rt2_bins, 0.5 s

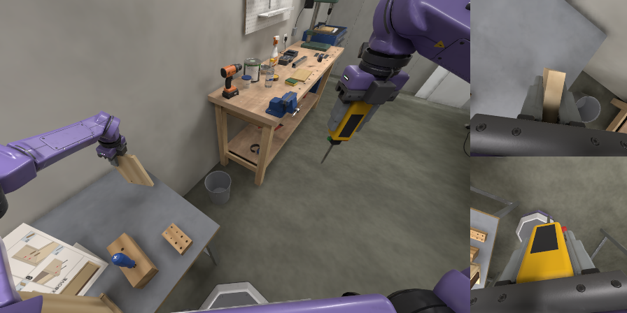R 433 -291 520, 1 0 -100, -12 -99 0, 46. L 627 457 227, 9 33 -94, 97 -25 1, 19. Base. Camera 130 -6 761, 67 -5 -74, -8 -100 0

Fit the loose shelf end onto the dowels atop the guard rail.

0 128 128 128 128 128 128 157 128 128 198 128 128 128 255 128 128 128
